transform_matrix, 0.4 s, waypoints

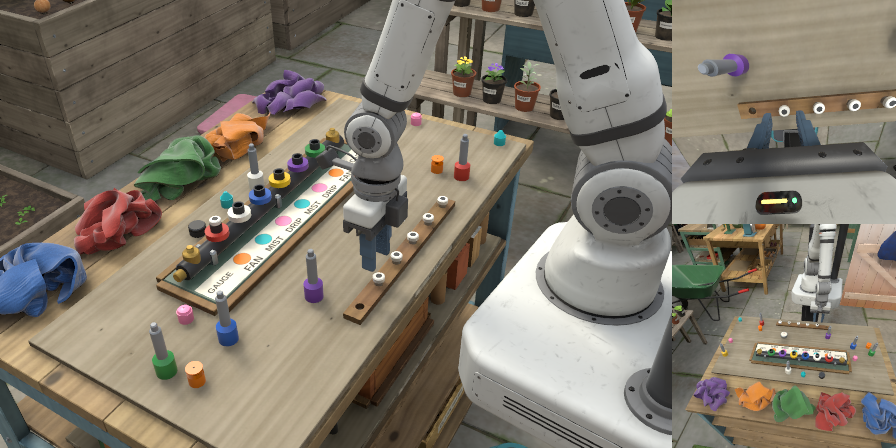R 364 95 81, 0 0 -100, 11 -99 0, 34. Base. Camera -104 746 752, 51 -61 -61, -78 -62 -4
matrix: 0.993 0.114 0.000 0.364 0.114 -0.993 0.001 0.095 0.000 -0.001 -1.000 0.081; gripper: 0.034
base: 0.000 0.000 0.000

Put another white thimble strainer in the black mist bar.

matrix: 0.992 0.123 0.000 0.360 0.123 -0.992 0.000 0.094 0.000 0.000 -1.000 0.043
